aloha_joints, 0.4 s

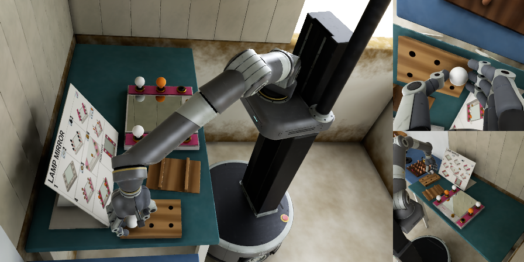R joints -40 57 -24 72 7 65 -9, 667 302 908, 0 0 -100, 100 6 0, 41, tips 0 -33 176, 30 29 178, 0 31 178, -30 30 178. Torso joints 813. Base. Camera 745 837 1923, -29 -62 -73, -94 31 11
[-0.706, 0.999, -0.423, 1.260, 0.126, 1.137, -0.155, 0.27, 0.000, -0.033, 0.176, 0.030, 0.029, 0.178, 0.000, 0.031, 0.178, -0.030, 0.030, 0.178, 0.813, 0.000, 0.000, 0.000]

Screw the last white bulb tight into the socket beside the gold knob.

[-0.707, 0.986, -0.426, 1.263, 0.119, 1.147, -0.159, 0.16, 0.000, -0.020, 0.172, 0.030, 0.024, 0.177, 0.000, 0.024, 0.176, -0.030, 0.025, 0.177, 0.813, 0.000, 0.000, 0.000]
